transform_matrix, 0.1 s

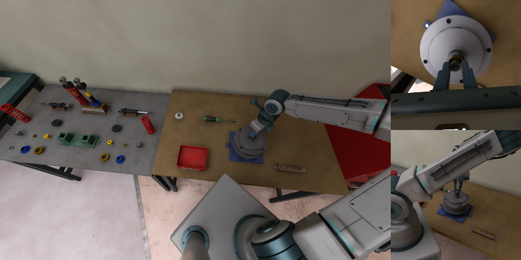R 416 231 159, -1 0 -100, 97 -23 -1, 20. Base. Head 44 60. Camera -28 196 791, 36 34 -87, 69 -72 0
matrix: 0.233 0.972 -0.007 0.416 0.972 -0.233 0.004 0.231 0.002 -0.008 -1.000 0.159; gripper: 0.020
base: 0.000 0.000 0.000
head: 0.761 1.047

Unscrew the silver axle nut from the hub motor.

matrix: 0.233 0.972 -0.007 0.416 0.972 -0.233 0.003 0.231 0.002 -0.007 -1.000 0.159; gripper: 0.032
